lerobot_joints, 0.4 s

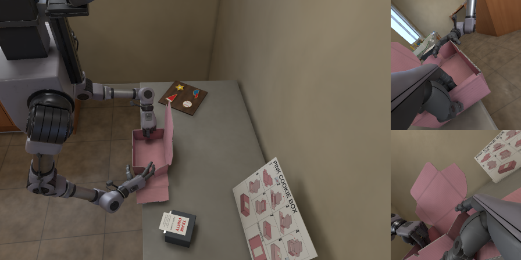R joints -26 -6 65 -50 58 101, 277 -50 76, 27 95 -14, 95 -24 19, 96, tips 15 -11 123, 26 106 124, 5 111 123, -11 40 66, -27 38 59. L joints -2 15 79 -124 85 75, 337 167 45, 0 -8 -100, 10 99 -8, 5, tips 14 -34 123, 21 -53 121, 5 -53 120, -12 -44 55, -28 -40 51. Torso joints 579. Base. Camera 266 -819 1252, 22 61 -76, 97 -24 8
{"right_j1.pos": -25.6, "right_j2.pos": -6.1, "right_j3.pos": 65.1, "right_j4.pos": -50.0, "right_j5.pos": 58.5, "right_j6.pos": 101.3, "right_grip.pos": 100, "right_thumb_x.pos": 14.7, "right_thumb_y.pos": -11.1, "right_thumb_z.pos": 123.1, "right_index_x.pos": 25.9, "right_index_y.pos": 105.5, "right_index_z.pos": 124.4, "right_middle_x.pos": 5.0, "right_middle_y.pos": 110.9, "right_middle_z.pos": 123.3, "right_ring_x.pos": -11.3, "right_ring_y.pos": 40.0, "right_ring_z.pos": 65.8, "right_little_x.pos": -27.1, "right_little_y.pos": 37.8, "right_little_z.pos": 59.5, "left_j1.pos": -2.4, "left_j2.pos": 14.6, "left_j3.pos": 79.3, "left_j4.pos": -123.6, "left_j5.pos": 85.5, "left_j6.pos": 74.7, "left_grip.pos": 5, "left_thumb_x.pos": 14.5, "left_thumb_y.pos": -33.6, "left_thumb_z.pos": 123.2, "left_index_x.pos": 21.1, "left_index_y.pos": -53.2, "left_index_z.pos": 121.5, "left_middle_x.pos": 5.0, "left_middle_y.pos": -53.1, "left_middle_z.pos": 120.1, "left_ring_x.pos": -11.9, "left_ring_y.pos": -43.7, "left_ring_z.pos": 55.3, "left_little_x.pos": -27.8, "left_little_y.pos": -40.4, "left_little_z.pos": 51.1, "t1.pos": 578.6, "forward.pos": 0.0, "left.pos": 0.0, "turn_left.pos": 0.0}

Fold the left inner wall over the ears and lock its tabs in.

{"right_j1.pos": -26.8, "right_j2.pos": -4.5, "right_j3.pos": 66.9, "right_j4.pos": -49.2, "right_j5.pos": 58.6, "right_j6.pos": 102.5, "right_grip.pos": 100, "right_thumb_x.pos": 14.6, "right_thumb_y.pos": -11.0, "right_thumb_z.pos": 123.1, "right_index_x.pos": 26.4, "right_index_y.pos": 106.1, "right_index_z.pos": 124.2, "right_middle_x.pos": 5.0, "right_middle_y.pos": 103.0, "right_middle_z.pos": 125.8, "right_ring_x.pos": -11.4, "right_ring_y.pos": 39.9, "right_ring_z.pos": 65.9, "right_little_x.pos": -27.1, "right_little_y.pos": 37.8, "right_little_z.pos": 59.5, "left_j1.pos": -2.3, "left_j2.pos": 14.2, "left_j3.pos": 78.0, "left_j4.pos": -123.8, "left_j5.pos": 85.1, "left_j6.pos": 74.6, "left_grip.pos": 0, "left_thumb_x.pos": 20.9, "left_thumb_y.pos": -72.2, "left_thumb_z.pos": 102.3, "left_index_x.pos": 20.2, "left_index_y.pos": -42.3, "left_index_z.pos": 116.8, "left_middle_x.pos": 5.0, "left_middle_y.pos": -43.2, "left_middle_z.pos": 115.2, "left_ring_x.pos": -11.9, "left_ring_y.pos": -43.3, "left_ring_z.pos": 56.7, "left_little_x.pos": -27.6, "left_little_y.pos": -40.5, "left_little_z.pos": 51.0, "t1.pos": 578.2, "forward.pos": 0.0, "left.pos": -0.2, "turn_left.pos": 0.0}
